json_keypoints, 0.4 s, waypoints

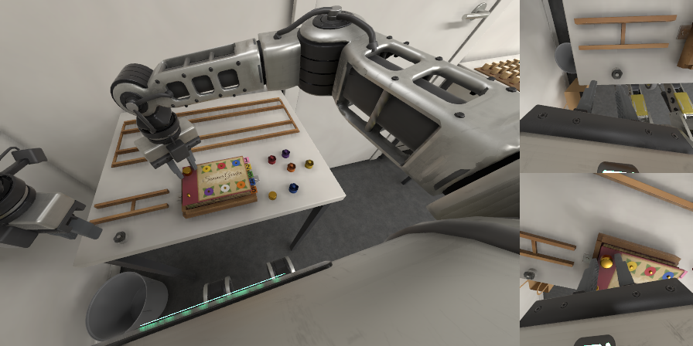R 416 83 847, 0 0 -100, 46 -89 0, 30. L 304 280 864, 0 0 -100, -29 -96 0, 34. Base. Head -17 55. Camera 109 -21 1205, 55 -17 -82, -29 -96 0
{"right": {"points": [416.5, 82.9, 966.5, 405.0, 105.0, 846.6, 427.8, 61.0, 846.5]}, "left": {"points": [304.0, 279.4, 983.6, 296.0, 253.8, 863.5, 311.5, 305.6, 863.7]}, "base": [0.0, 0.0, 0.000], "head": [-0.297, 0.960]}

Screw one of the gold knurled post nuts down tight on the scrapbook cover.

{"right": {"points": [416.5, 83.6, 966.8, 393.5, 92.1, 846.7, 439.4, 73.3, 846.8]}}
